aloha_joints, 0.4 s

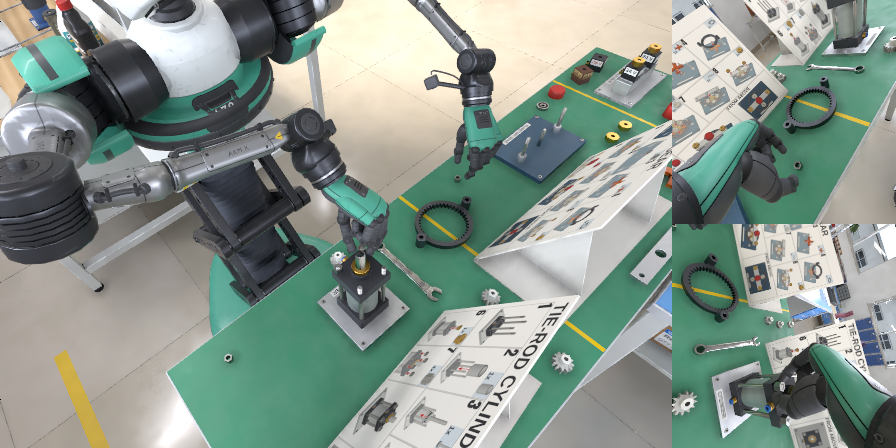R joints 113 21 -105 116 56 -74 59, 462 28 151, 21 -32 -92, 81 59 -2, 7, tips 14 31 125, 16 62 125, 6 44 64, -10 41 57, -22 41 52. L joints 118 103 -127 112 101 -43 -23, 406 388 44, -6 -12 -99, -89 45 0, 21, tips 15 -21 124, 15 -72 125, 6 -43 73, -10 -40 66, -21 -39 59. Torso joints 234. Base. Camera 756 -223 733, -50 34 -80, 65 76 -8
[2.052, 1.793, -2.209, 1.962, 1.759, -0.751, -0.403, 0.22, 0.015, -0.021, 0.124, 0.015, -0.072, 0.125, 0.006, -0.043, 0.073, -0.010, -0.040, 0.066, -0.021, -0.039, 0.059, 1.973, 0.372, -1.841, 2.022, 0.973, -1.299, 1.038, 0.07, 0.014, 0.031, 0.125, 0.016, 0.062, 0.125, 0.006, 0.044, 0.064, -0.010, 0.041, 0.057, -0.022, 0.041, 0.052, 0.234, 0.000, 0.000, 0.000]

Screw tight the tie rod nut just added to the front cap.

[2.054, 1.794, -2.207, 1.963, 1.758, -0.754, -0.402, 0.22, 0.015, -0.022, 0.124, 0.015, -0.072, 0.125, 0.006, -0.043, 0.073, -0.010, -0.040, 0.066, -0.021, -0.039, 0.059, 2.014, 0.625, -1.916, 2.054, 1.274, -0.698, 0.111, 0.09, 0.014, 0.030, 0.124, 0.016, 0.062, 0.125, 0.006, 0.044, 0.066, -0.010, 0.041, 0.057, -0.022, 0.040, 0.053, 0.234, 0.000, 0.000, 0.000]
